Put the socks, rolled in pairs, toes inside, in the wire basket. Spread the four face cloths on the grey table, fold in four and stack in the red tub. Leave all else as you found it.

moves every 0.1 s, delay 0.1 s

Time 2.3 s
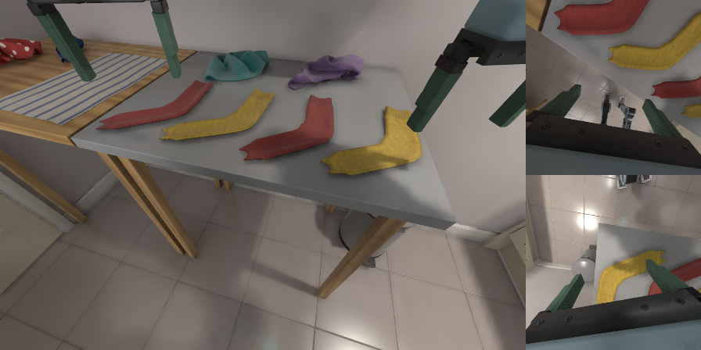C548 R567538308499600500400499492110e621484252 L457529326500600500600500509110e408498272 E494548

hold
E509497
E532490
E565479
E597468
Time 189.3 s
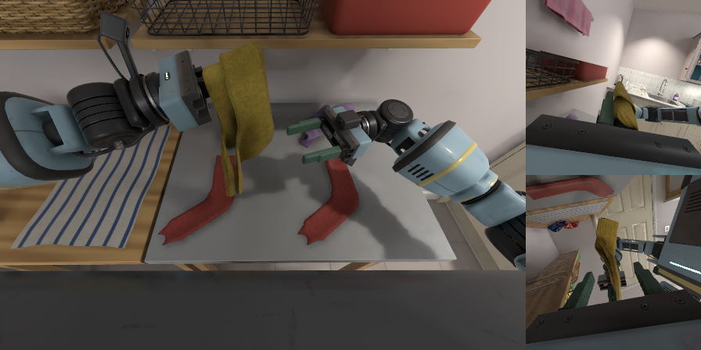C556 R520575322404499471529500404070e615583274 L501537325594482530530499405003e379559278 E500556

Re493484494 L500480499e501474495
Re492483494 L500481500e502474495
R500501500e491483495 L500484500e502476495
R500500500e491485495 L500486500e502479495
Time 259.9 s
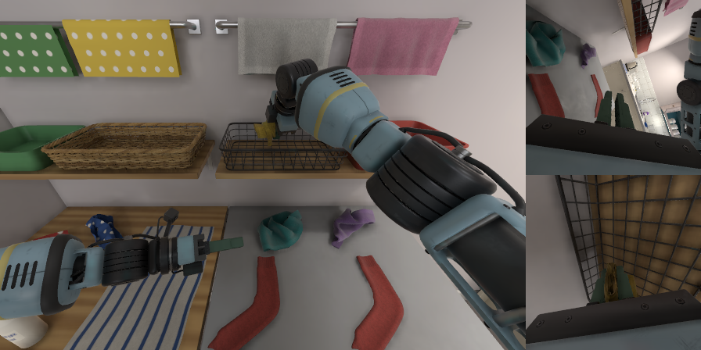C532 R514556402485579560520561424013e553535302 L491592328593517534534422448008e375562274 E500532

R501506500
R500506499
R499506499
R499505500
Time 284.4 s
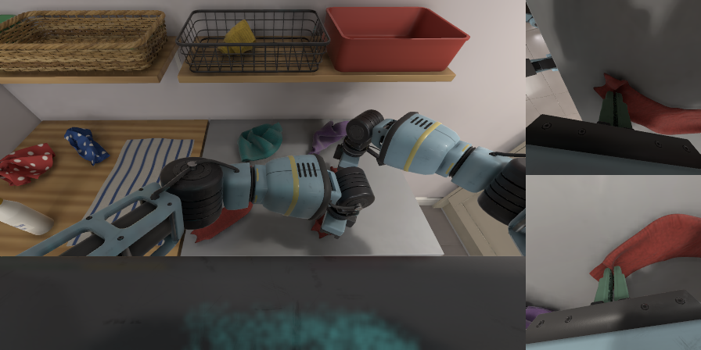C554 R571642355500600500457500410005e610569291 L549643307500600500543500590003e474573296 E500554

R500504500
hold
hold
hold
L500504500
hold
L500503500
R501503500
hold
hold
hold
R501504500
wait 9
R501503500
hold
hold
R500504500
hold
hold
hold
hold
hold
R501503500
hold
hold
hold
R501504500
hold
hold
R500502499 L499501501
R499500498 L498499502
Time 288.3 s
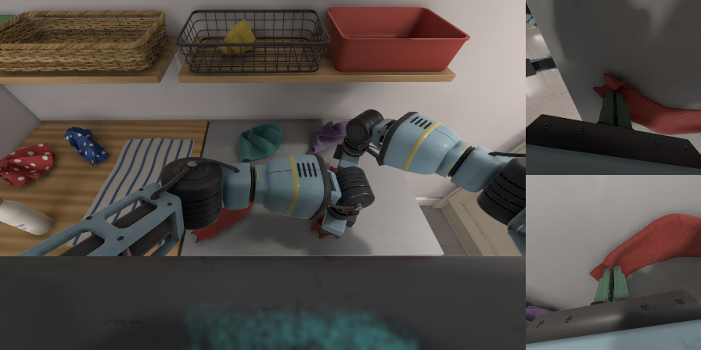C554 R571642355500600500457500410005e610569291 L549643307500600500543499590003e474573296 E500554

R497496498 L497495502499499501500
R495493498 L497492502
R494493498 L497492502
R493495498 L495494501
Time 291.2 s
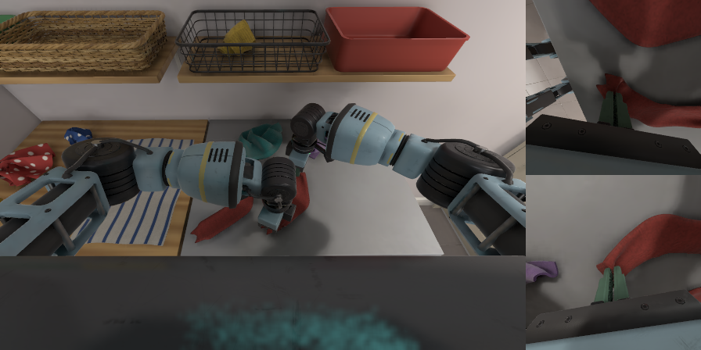C554 R532637354500600500457500410005e587570301 L509637308500600500543500590003e433570305 E500554

R474498500 L473498500
R475498500 L474498501
R476499500 L475499501
R477499499 L476500500
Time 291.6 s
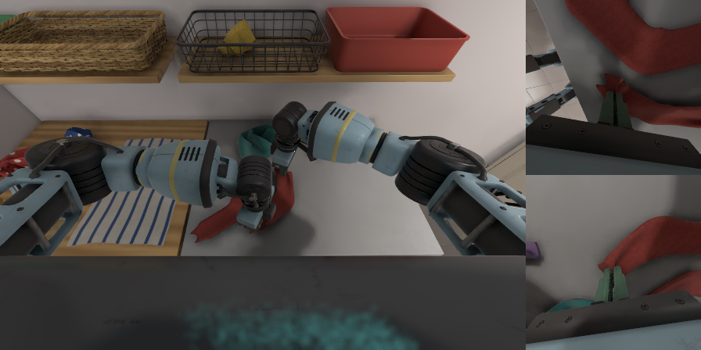C554 R520636354500600500457500410005e577570303 L498636308501600500543500590003e422568304 E500554

R478499500e482497503 L478500500
R478500500e480496503 L478500501
R477501499 L477501501
R476500500 L476500501
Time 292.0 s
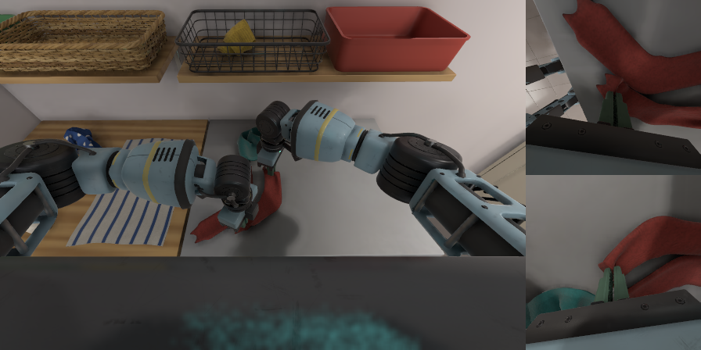C554 R510635353500600499457500410005e568569305 L487636308501600499543500590003e412567301 E500554

R476501500 L475501500
R475501500 L475501500
R476501499 L476502501
R478501499 L478502501
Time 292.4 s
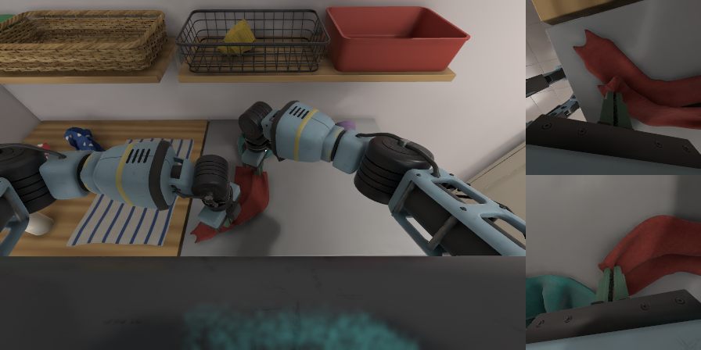C554 R499636354500600500457500410005e557569304 L476636309500600499543500590003e401565297 E500554

R480501500 L480501500
R482501500 L482501500
R485501500 L485501500
R490501500 L490501500501500500500
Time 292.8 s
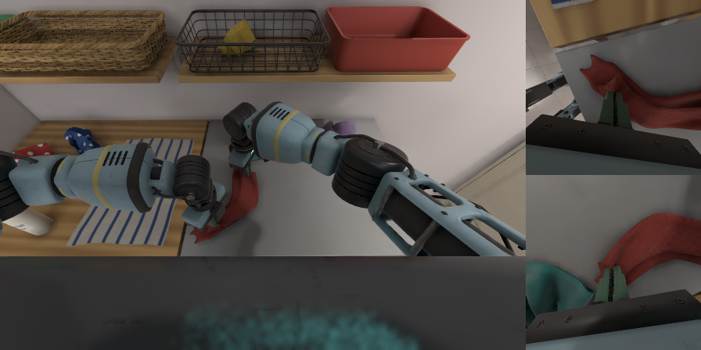C554 R490636354500600500457500410005e546568303 L467636309501600499543500590003e394564293 E500554

R494500500 L494500501
R497500500 L497500501
hold
hold
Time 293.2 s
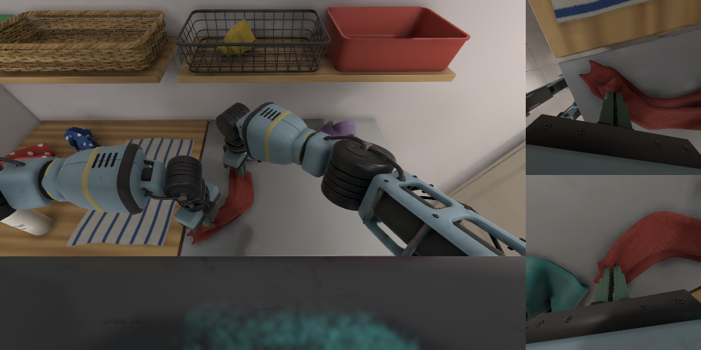C554 R487636354500600500457500410005e542568301 L464637309501600500543500590003e391564291 E500554

hold
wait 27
R499502501500499500505 L499501498500500500506
R497503502500499500513 L498503496500499500515
R494505503500499500500 L495505494
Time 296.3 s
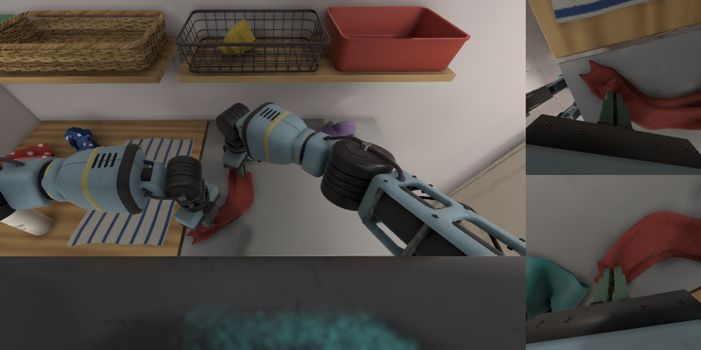C554 R487637354500600500458500409009e541568301 L464637309500600500543500590004e391564291 E500554

R493505503500498500509 L494506493499498500509
R494505502 L494507492
R496504502500499500500 L494506493500498501500
L496503496
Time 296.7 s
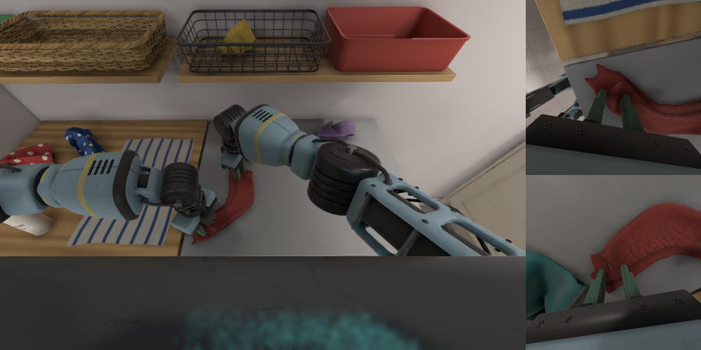C554 R485639355500600500459500409027e534568299 L462639306501600499541500591027e389565289 E500554

hold
hold
L499495497500500500510
L498489496500500500512
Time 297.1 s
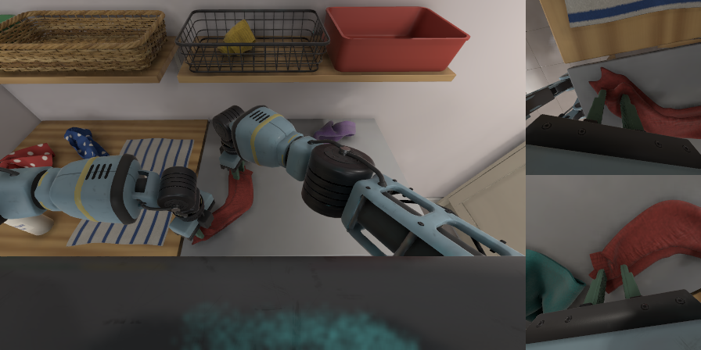C554 R484639355500600500460500408027e532567298 L460640305500600500540500592027e388565288 E500554

L499481499
L500474503
L500467507e498480504
L501462509
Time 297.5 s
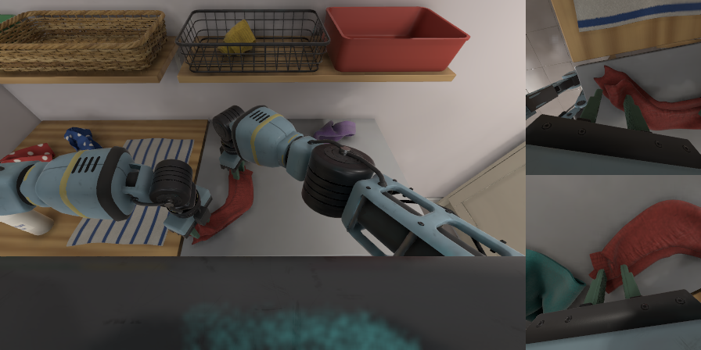C554 R484639355500600500460500408027e533567298 L460632305500600500540500592039e387562288 E500554

L501461509
L501464509
L500472508
L500481505
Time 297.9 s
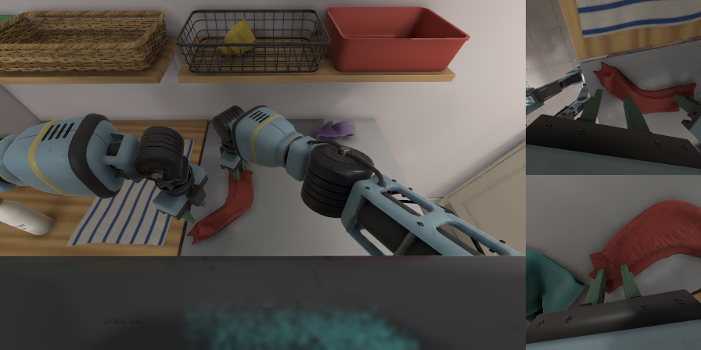C554 R484639355500600500460500408027e532567298 L460615309500600500540500592039e386553290 E500554

L500491502
L500497501
hold
hold
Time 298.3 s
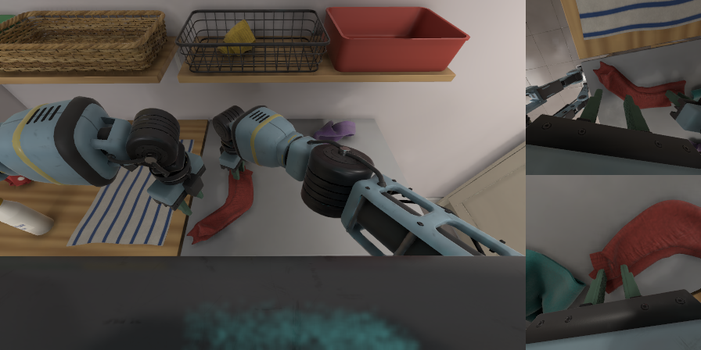C554 R484639355500600500460500408027e532567298 L460610310500600500540500592039e386550291 E500554

hold
R502500500 B500502500
R505500500 B500504500
R507500500 B500507500
R509500500 B500509501
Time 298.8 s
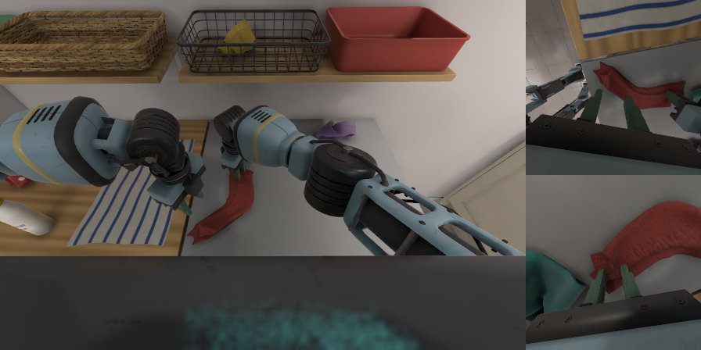C554 R485639356500600500460500408027e534568299 L460610310500600500540500592039e386550291 E500554

R511501501 B500511501
R513501501 B500513501
R515500500 B499514501
R515500500 B499514501
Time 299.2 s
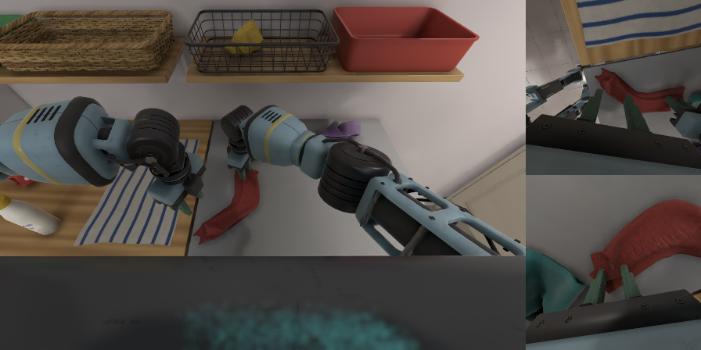C554 R490639356500600500460500408027e542569301 L460610310500600500540500592039e386550291 E500554

R515500500 B500514501
R514499501e519499505 B500514501
R513500501500501500500e517498504 B500513500
R511500500 L500500500 B500511500
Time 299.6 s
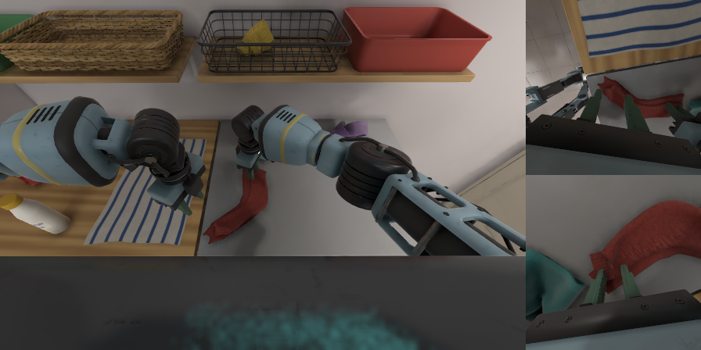C554 R496639356500600500460500408027e551570303 L460610310500600500540500592039e386550291 E500554

R509499500 B500508501
R507501500 B500506501
R505501501 B500504500
hold
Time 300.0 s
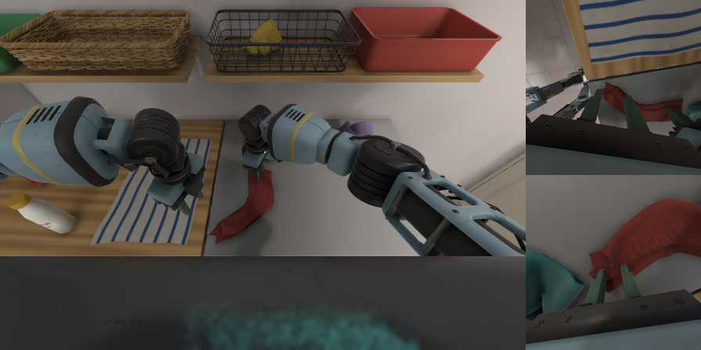C554 R501639356500600500459500409027e555570304 L461610310500600500540500592039e386550291 E500554

hold
hold
R503502499
R506503498
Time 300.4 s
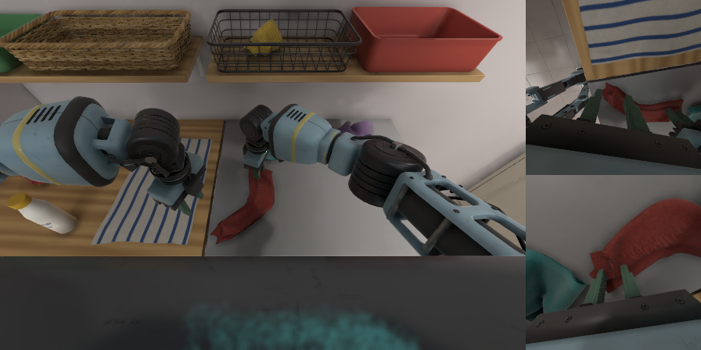C554 R501639356500600500459500409027e556570304 L460610310500600500540500592039e386550291 E500554

R507504497
R507503497
R504502498
hold
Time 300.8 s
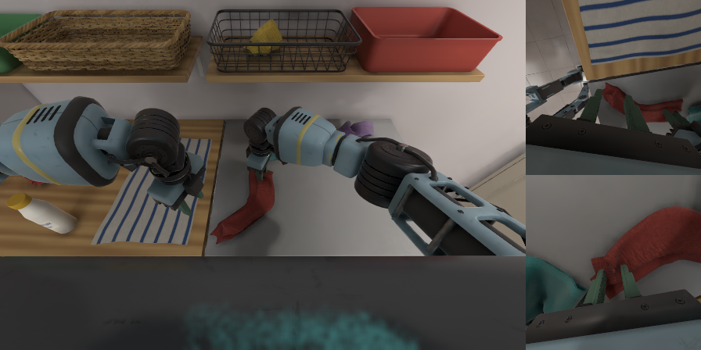C554 R504641354500600500459500409027e559571304 L460610310500600500540500592039e386550291 E500554

hold
hold
R500500500500500500490
hold
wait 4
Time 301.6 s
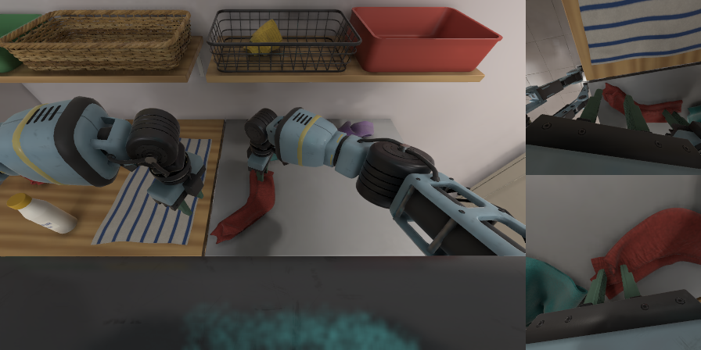C554 R504641354500600500459500409019e560571304 L460610310500600500540500592039e386550291 E500554

hold
hold
R500500500500500500492
hold
hold
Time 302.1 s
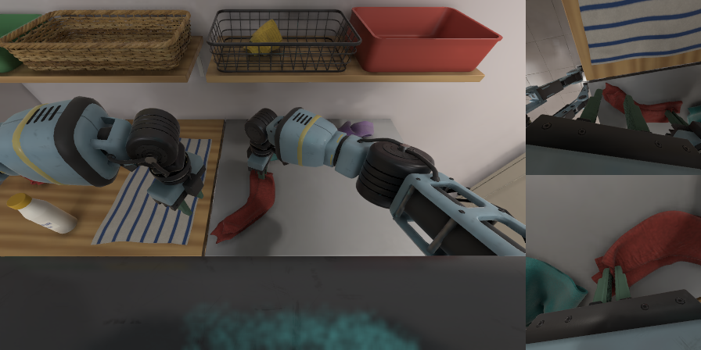C554 R504641354500600500459500409008e560571304 L460610310500600500540500592039e386550291 E500554

hold
R500500500500500500495
hold
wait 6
R498496500
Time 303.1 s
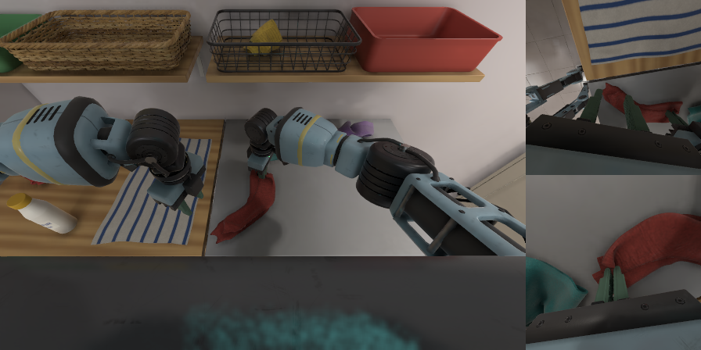C554 R504641354500600500459500409004e560571304 L460610310500600500540500592039e386550291 E500554

R496492501
R492492501500499500500
R490496501500498500500
R489500501500498500500
